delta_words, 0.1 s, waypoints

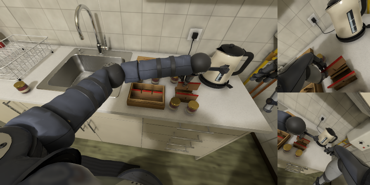R 344 241 210, 0 100 0, 35 0 94, 96, tips 15 -12 123, 21 106 124, 4 106 125, -13 107 122, -28 104 102. L 242 433 433, 0 100 0, -17 0 -98, 0, tips 15 -38 124, 23 -53 125, 6 -52 125, -10 -40 62, -21 -39 56. Camera 533, 0 76 65, 100 0 0

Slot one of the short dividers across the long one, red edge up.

R left 1 away 1 L left 34 up 31 near 1 cw 13 open 1t501490497i499505498m499506497r500500497l500499497
